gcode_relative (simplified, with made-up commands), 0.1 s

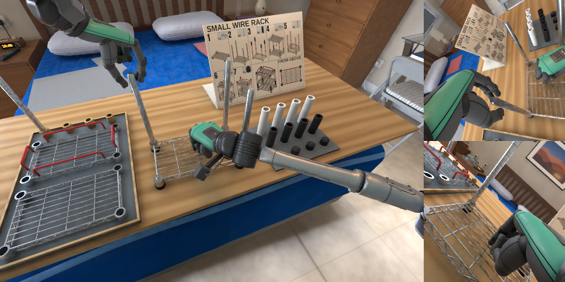R 524 99 233, 28 28 -92, 64 66 40, 0, tips 21 44 80, 17 51 125, 6 44 74, -10 40 66, -22 38 60. L 545 243 446, -1 0 -100, -81 59 1, 22, tips 15 -28 124, 24 -66 126, 7 -65 125, -10 -40 63, -22 -40 56. Base. Head 6 39. Camera 142 8 683, 68 8 -73, 10 -100 -1

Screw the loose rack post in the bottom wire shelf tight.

T2 G91 G1 X-0.4 Y0.5 Z0.6 A-0.1 B-0.3 C10.4 S22.2
T2 M100 (middle) 0.0 -0.9 1.0
T2 M100 (ring) 0.0 0.0 1.3
